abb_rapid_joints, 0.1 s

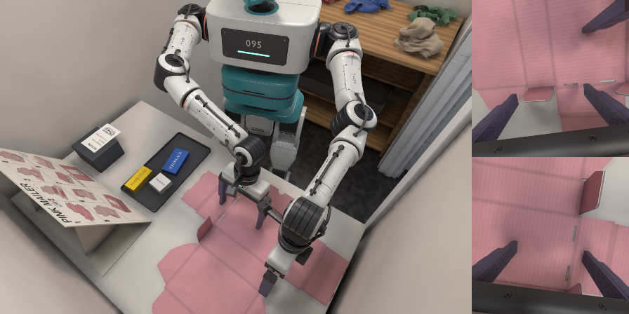R joints 95 -10 -111 59 96 -74 87, 529 71 16, 17 -6 -98, -32 -95 0, 127. L joints 84 16 -72 35 75 -87 -90, 669 216 58, 11 -7 -99, -94 31 -13, 128. Torso joints 358. Base. Camera 881 198 800, -56 -21 -80, -31 95 -3
T_ROB_R: MoveAbsJ [95.5,-9.9,-111.0,59.1,95.8,-73.8,87.5], vmax, fine, tool0;
T_ROB_R: g_MoveTo 126.8;
T_ROB_L: MoveAbsJ [83.6,16.1,-71.9,35.4,75.2,-87.0,-90.4], vmax, fine, tool0;
T_ROB_L: g_MoveTo 128.0;
Set_torso [358.1];
Set_base [0.0,0.0,0.0];

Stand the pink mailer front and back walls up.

T_ROB_R: MoveAbsJ [92.8,-12.2,-112.7,55.5,95.5,-73.9,85.6], vmax, fine, tool0;
T_ROB_R: g_MoveTo 128.0;
T_ROB_L: MoveAbsJ [83.9,14.7,-71.9,32.2,75.3,-86.7,-92.1], vmax, fine, tool0;
Set_torso [356.6];
Set_base [-0.1,0.0,0.0];
